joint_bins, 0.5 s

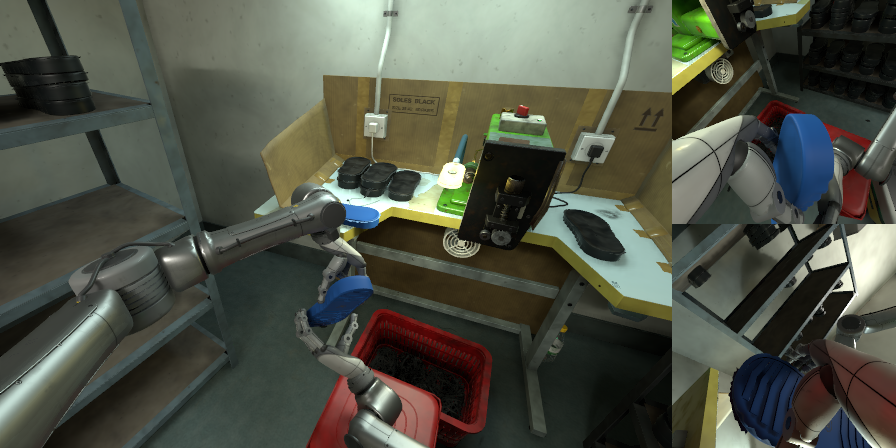R joints 24 14 -59 70 37 51 -95, 664 22 680, 91 9 40, -25 89 37, 104, tips 8 -21 127, 25 123 128, 7 123 129, -11 124 125. L joints 71 26 -60 79 87 -80 7, 647 -14 762, -41 18 -89, -42 83 36, 85, tips 10 -1 134, 26 -101 137, 8 -102 136, -11 -47 60. Torso joints 559. Base. Head 0 32. Camera 145 0 1279, 84 0 -54, 0 -100 0

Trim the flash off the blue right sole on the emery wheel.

129 127 128 127 128 128 129 255 128 128 128 128 128 128 128 128 128 128 128 128 128 128 128 128 128 128 128 173 128 128 128 129 127 129 128 128 128 128 128 128 128 128 128 128 128 128
